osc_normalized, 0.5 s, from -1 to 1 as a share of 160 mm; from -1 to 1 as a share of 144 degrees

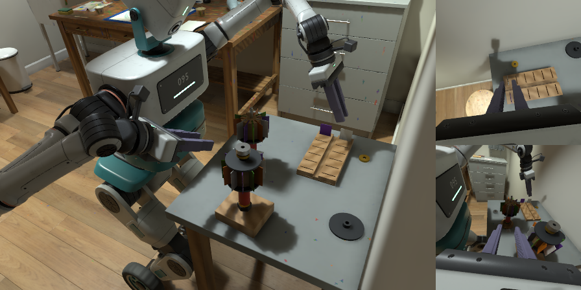R 306 -158 184, 21 81 -54, 97 -25 0, 36. L 540 209 104, 42 -1 -91, -3 -100 0, 20. Base. Camera 686 -653 652, -44 65 -61, 86 51 -7

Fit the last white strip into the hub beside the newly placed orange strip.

[0.000, 0.000, 0.000, 0.000, 0.000, 0.000, 0.44, 0.023, 0.019, -0.082, 0.000, -0.001, 0.011, 0.69, 0.000, 0.000, 0.000]
